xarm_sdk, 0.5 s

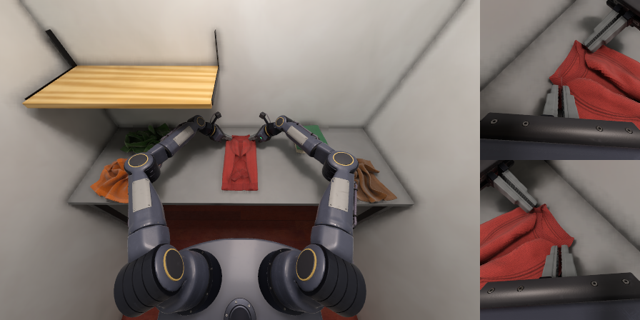R 714 -65 818, 30 65 -70, 88 -47 -7, 5. L 715 62 818, 29 -65 -70, -88 -46 7, 6. Base. Head 0 52. Camera 49 0 1469, 61 0 -79, 0 -100 0
right.set_servo_cartesian([714.2, -65.2, 818.4, -174.2, -45.5, 57.6])
right.set_gripper_position(37)
left.set_servo_cartesian([715.4, 62.2, 818.3, 174.3, -45.4, -58.2])
left.set_gripper_position(45)
base.move(0.0, 0.0, 0.0)
head.move(0.0, 52.0)

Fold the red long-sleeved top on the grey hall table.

right.set_servo_cartesian([704.5, -65.5, 831.5, -179.5, -47.5, 64.5])
right.set_gripper_position(48)
left.set_servo_cartesian([706.0, 62.7, 832.2, 179.8, -47.8, -65.5])
left.set_gripper_position(53)
base.move(0.0, -0.1, 0.0)
head.move(0.1, 51.9)
